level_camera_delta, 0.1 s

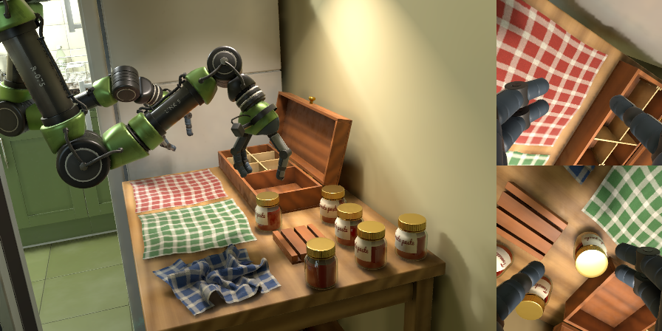R 7 365 1012, 2 100 2, -86 0 51, 68, tips 0 -42 145, 12 42 147, -12 42 147. L -230 389 1407, 28 94 21, 70 -35 63, 58, tips 0 38 145, 12 -37 147, -12 -37 147. Base. Camera 522, -2 33 94, 100 7 0

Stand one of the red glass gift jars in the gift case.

R505506540498497501499t500500500i500499500m500499500 L466497507507511497501t500501500i500499500m500499500 B500500500
